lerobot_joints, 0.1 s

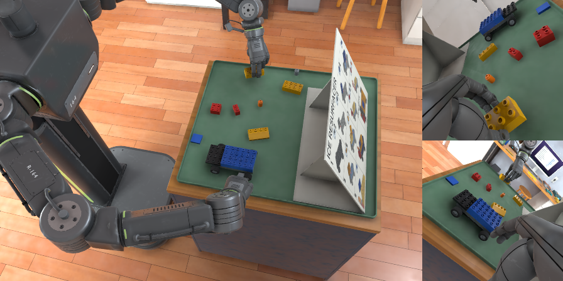R joints 85 41 -94 66 125 -67 -73, 587 -193 121, 0 0 -100, 3 100 1, 76, tips 12 -5 104, 20 84 105, 5 83 105, -9 34 55, -18 32 50. L joints 77 59 -96 77 122 -50 -64, 550 306 50, 0 0 -100, -41 91 0, 27, tips 12 -19 104, 20 -58 105, 6 -58 105, -8 -33 50, -18 -33 45. Torso joints 684. Base. Camera 691 -512 958, -21 48 -85, 97 24 -10
{"right_j1.pos": 84.9, "right_j2.pos": 40.9, "right_j3.pos": -93.7, "right_j4.pos": 66.2, "right_j5.pos": 124.9, "right_j6.pos": -67.1, "right_j7.pos": -72.7, "right_grip.pos": 94, "right_thumb_x.pos": 12.1, "right_thumb_y.pos": -4.8, "right_thumb_z.pos": 104.1, "right_index_x.pos": 19.9, "right_index_y.pos": 83.7, "right_index_z.pos": 105.4, "right_middle_x.pos": 5.0, "right_middle_y.pos": 83.4, "right_middle_z.pos": 105.2, "right_ring_x.pos": -8.7, "right_ring_y.pos": 33.6, "right_ring_z.pos": 55.5, "right_little_x.pos": -18.2, "right_little_y.pos": 32.4, "right_little_z.pos": 50.3, "left_j1.pos": 76.8, "left_j2.pos": 59.3, "left_j3.pos": -95.6, "left_j4.pos": 77.1, "left_j5.pos": 121.8, "left_j6.pos": -50.2, "left_j7.pos": -64.5, "left_grip.pos": 33, "left_thumb_x.pos": 12.4, "left_thumb_y.pos": -18.6, "left_thumb_z.pos": 104.3, "left_index_x.pos": 20.2, "left_index_y.pos": -57.6, "left_index_z.pos": 105.0, "left_middle_x.pos": 5.6, "left_middle_y.pos": -58.2, "left_middle_z.pos": 104.7, "left_ring_x.pos": -8.1, "left_ring_y.pos": -33.3, "left_ring_z.pos": 49.8, "left_little_x.pos": -17.7, "left_little_y.pos": -32.8, "left_little_z.pos": 44.5, "t1.pos": 684.0, "forward.pos": 0.0, "left.pos": 0.0, "turn_left.pos": 0.0}

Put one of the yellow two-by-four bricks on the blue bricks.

{"right_j1.pos": 84.8, "right_j2.pos": 40.9, "right_j3.pos": -93.7, "right_j4.pos": 66.2, "right_j5.pos": 124.9, "right_j6.pos": -67.0, "right_j7.pos": -72.7, "right_grip.pos": 94, "right_thumb_x.pos": 12.1, "right_thumb_y.pos": -4.7, "right_thumb_z.pos": 104.2, "right_index_x.pos": 19.8, "right_index_y.pos": 82.9, "right_index_z.pos": 105.4, "right_middle_x.pos": 5.0, "right_middle_y.pos": 83.6, "right_middle_z.pos": 105.2, "right_ring_x.pos": -8.8, "right_ring_y.pos": 33.8, "right_ring_z.pos": 54.9, "right_little_x.pos": -18.0, "right_little_y.pos": 32.4, "right_little_z.pos": 50.4, "left_j1.pos": 78.7, "left_j2.pos": 59.5, "left_j3.pos": -97.2, "left_j4.pos": 77.5, "left_j5.pos": 122.6, "left_j6.pos": -50.3, "left_j7.pos": -64.2, "left_grip.pos": 15, "left_thumb_x.pos": 15.4, "left_thumb_y.pos": -36.6, "left_thumb_z.pos": 99.3, "left_index_x.pos": 19.0, "left_index_y.pos": -48.3, "left_index_z.pos": 102.7, "left_middle_x.pos": 5.2, "left_middle_y.pos": -50.7, "left_middle_z.pos": 102.3, "left_ring_x.pos": -8.2, "left_ring_y.pos": -33.9, "left_ring_z.pos": 48.7, "left_little_x.pos": -17.7, "left_little_y.pos": -33.8, "left_little_z.pos": 43.7, "t1.pos": 684.7, "forward.pos": 0.0, "left.pos": 0.0, "turn_left.pos": 0.0}
